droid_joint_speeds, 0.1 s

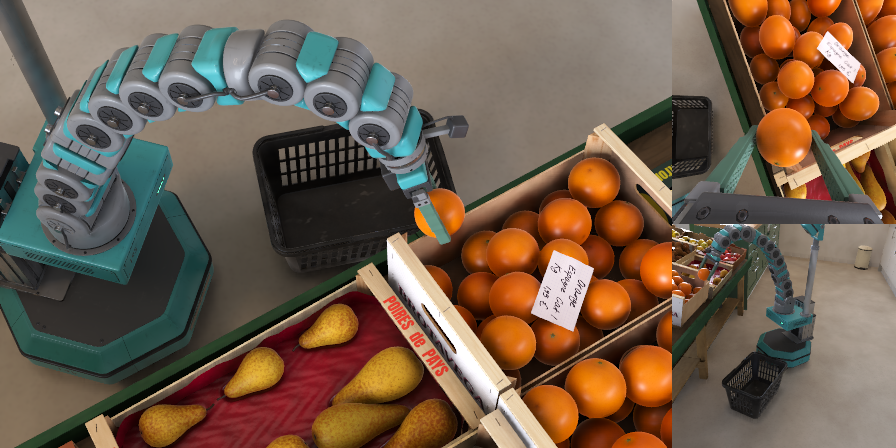R joints 3 9 -3 10 -2 29 159, 698 -8 834, 47 -13 -88, 31 -90 30, 70. Torso joints 190. Camera 673 -607 2066, -9 40 -91, 97 26 2

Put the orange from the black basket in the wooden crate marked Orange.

[0.21, 0.18, -0.19, -0.22, -0.33, 0.18, -0.09, 0.18, 0.000]
